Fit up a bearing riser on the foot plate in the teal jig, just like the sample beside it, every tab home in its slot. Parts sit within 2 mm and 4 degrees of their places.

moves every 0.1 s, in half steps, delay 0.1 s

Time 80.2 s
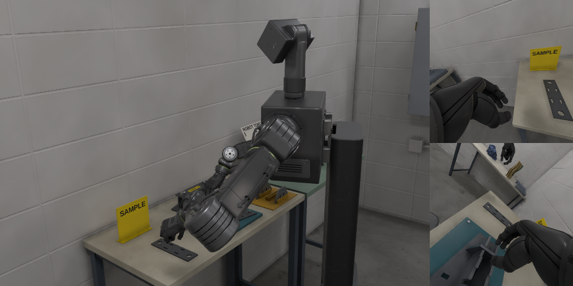C518 R501692660497600501426499433021t513523604i520556605m505557605r492533552l482534548e590623681 L466676553506589545599499489014t513474604i520448605m505448605r491467556l482467550e497616459

R595486566498542500500l501499502e569388525
R593494565498546500500r500501502e564404512
R588498561498546500500e579448483
R584500561500546500500e596500450
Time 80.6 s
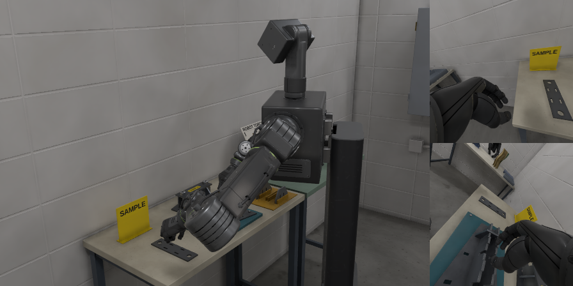C518 R516689671496600501412497453021t513522604i520556605m505556605r492533555l482533550e602608683 L466676553506589544599499489014t513474604i520448605m505448605r491467556l482467550e497616459

R584500563500548500500e607536422
R587500565502548500500e604554404
R588502563502550500500e592558396
R586502561502550500500e578560393
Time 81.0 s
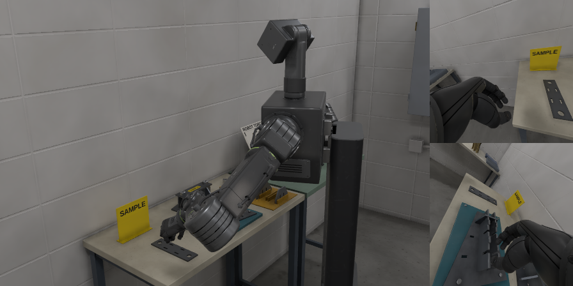C518 R528689680495600501403496477021t513522604i520557605m505556605r492534555l482533550e619615670 L466676553506589544599499489014t513474604i520448605m505448605r491467556l482467550e497616459

R584502559500550500500e562560392
R582502559500548500500e546562392
R582504557500548500500e532562395
R584504557500548500500e518564399
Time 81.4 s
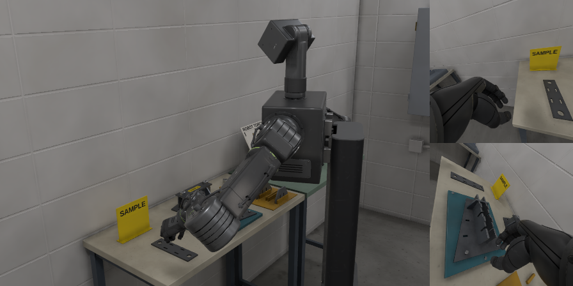C518 R541689690495600502400495504021t513522604i520557605m505556605r492534555l482533550e628625653 L466676553506589544599499489014t513474604i520448605m505448605r491467556l482467550e497616459

R586504559500550500500e509560408
R590504559498550500500e505544426
R590504561498550500500
R597506566498550500500
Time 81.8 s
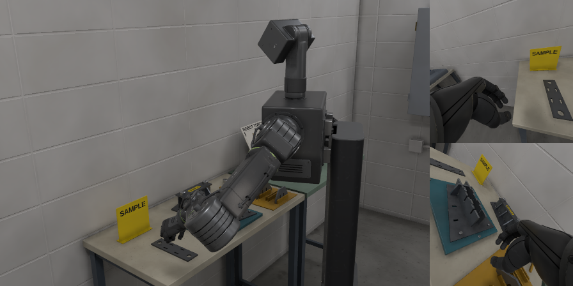C518 R555689700495600502405495531021t513522604i520557605m505556605r492534555l482533550e629632640 L466676553506589544599499489014t513474604i520448605m505448605r491467556l482467550e497616459

R599510570500548500500
R597518568500544500500
R588528561500540500500
R568540545500532500500
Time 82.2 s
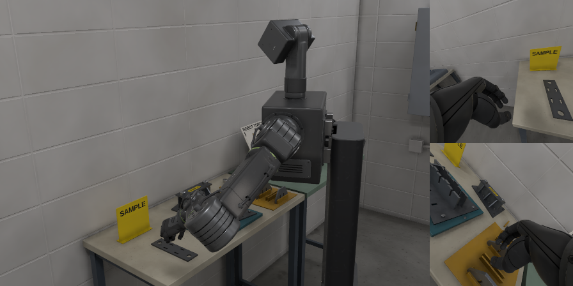C518 R570691711495600503416494554021t513522604i520557605m505556605r492534555l482533550e630633637 L466676553506589544599499489014t513474604i520448605m505448605r491467556l482467550e497616459

R545546528500524498500
R527542515
R512532506
R504520500
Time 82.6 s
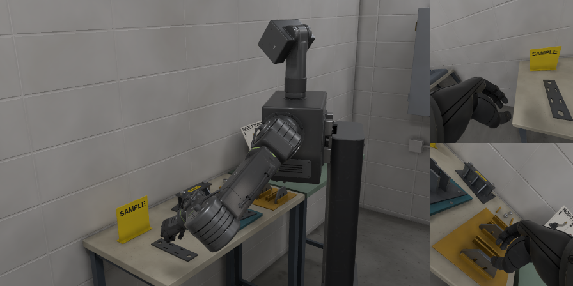C518 R577698716496600503424495564021t513522604i520557605m505556605r492534555l482533550e628635637 L466676553506589544599499489014t513474604i520448605m505448605r491467556l482467550e497616459

R502510498
hold
hold
hold
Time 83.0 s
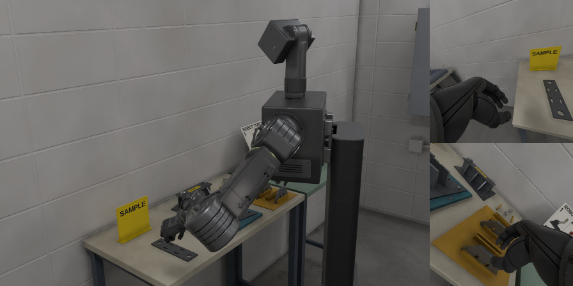C518 R577700716496600503424495565021t513522604i520557605m505556605r492534555l482533550e627636637 L466676553506589544599499489014t513474604i520448605m505448605r491467556l482467550e497616459

hold
R500500500
hold
hold
R500500500
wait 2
R502508500
R502516498
R502526498
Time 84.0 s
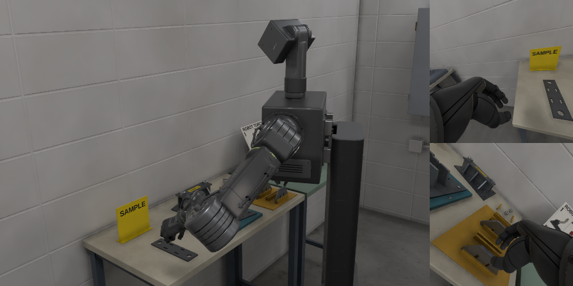C518 R577701717496600503424495565021t513522604i520557605m505556605r492534555l482533550e627636637 L466676553506589544599499489014t513474604i520448605m505448605r491467556l482467550e497616459

R500532498t500502500i499499501m500497500
R500528498t500505500i499497501m500495500
R500520500i500496500m500495500
R500510500t500504500i500494500m500495500
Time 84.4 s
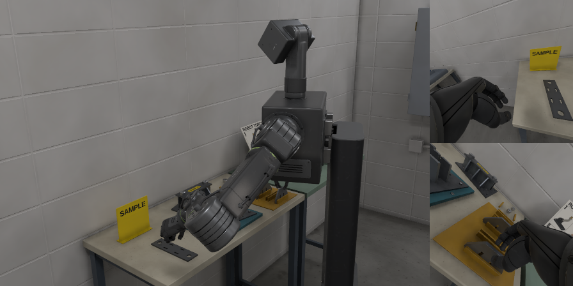C518 R577705717496600503424495565015t513526604i520554606m505552605r492534555l482533550e625638638 L466676553506589544599499489014t513474604i520448605m505448605r491467556l482467550e497616459

Rt500504500i500494500m500495500
R502502498t500504500i500495500m500495500
Rt500504500i500494500m500494500
Rt500504500i500494500m500494500
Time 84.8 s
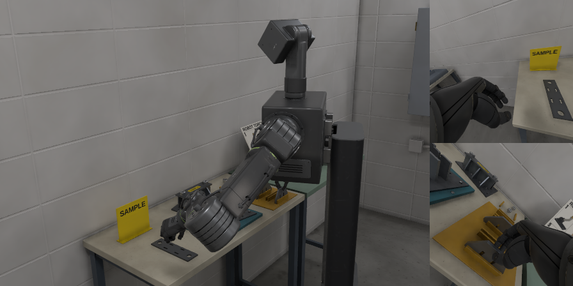C518 R577706717496600503424495565005t513530605i520548606m505546606r492534555l482533550e625639638 L466676553506589544599499489014t513474604i520448605m505448605r491467556l482467550e497616459

Rt500499500i500494500m500499500
Rt500505498i499498498m500497498
Rt501511496i499497498m500496497r500500498l500500498
R500496500t502517494i498496497m500494496
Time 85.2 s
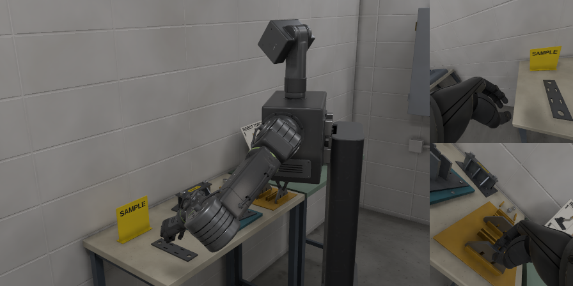C518 R577706716496600503424495565003t513530604i520545605m505545606r492533555l482533550e625639638 L466676553506589544599499489014t513474604i520448605m505448605r491467556l482467550e497616459

R500488500t502515495r500500497
R500474500t501514495i499494497m499493496l501500498
R502460498m499492496r500500498
R500452498r500500498l501500498
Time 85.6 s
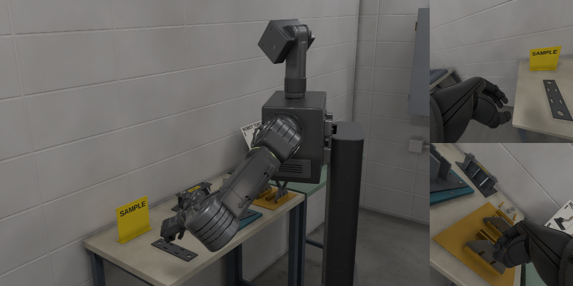C518 R577703717497600503424495565001t513531604i520545605m506545605r492533552l483533547e626637637 L466676553506589544599499489014t513474604i520448605m505448605r491467556l482467550e497616459

R502450498
R500456498i498494498r500500498l500500498
R500464500
Rr500500498l500500498
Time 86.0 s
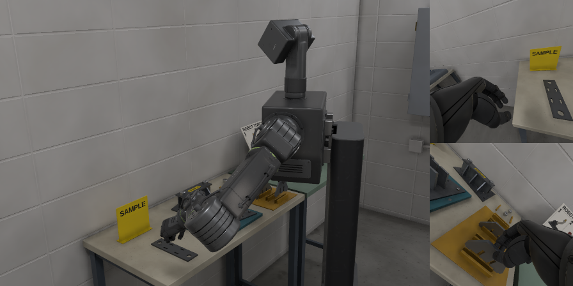C518 R577696717497600503424495565001t513531604i520546605m506545605r492533550l483533545e628635637 L466676553506589544599499489014t513474604i520448605m505448605r491467556l482467550e497616459

hold
hold
R502496498
Rr499501499l500501499
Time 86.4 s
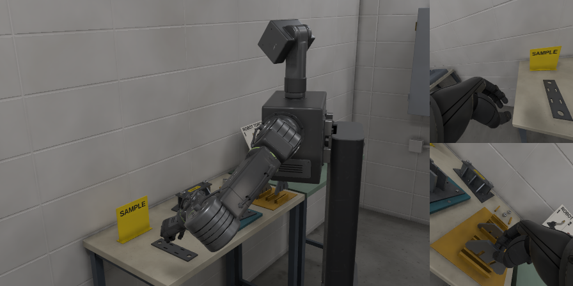C518 R578695717496600503424495565001t513531604i520546605m506545605r492533549l482533544e629634637 L466676553506589544599499489014t513474604i520448605m505448605r491467556l482467550e497616459

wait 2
R492496492500498502500
R481492485500492502500m498492496r500501499l500501499
R463488473500484500500
R449484464500476500500
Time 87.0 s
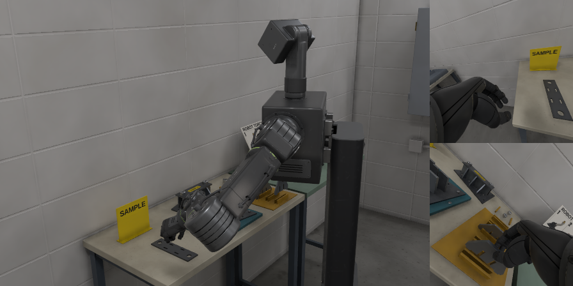C518 R576695715496600503423495563001t513531604i520546605m505545605r491534547l482534543e629634637 L466676553506589544599499489014t513474604i520448605m505448605r491467556l482467550e497616459

R434480454500468500500
R426478447500460500500
R424478445500456500500r500501500
R424478447500454500500
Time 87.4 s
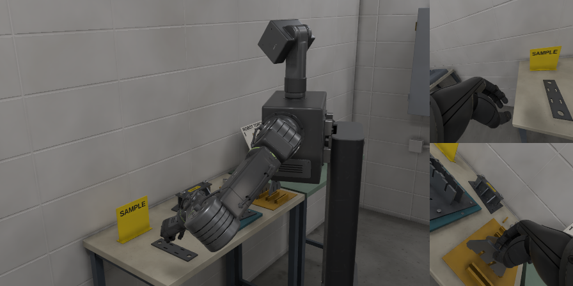C518 R565692708496600503412495548001t513531604i520546605m505545605r492535547l482535543e629633639 L466676553506589544599499489014t513474604i520448605m505448605r491467556l482467550e497616459

R428478449500452500500
R430480451500452500500
R434480452500452502500
R436480454498452502500
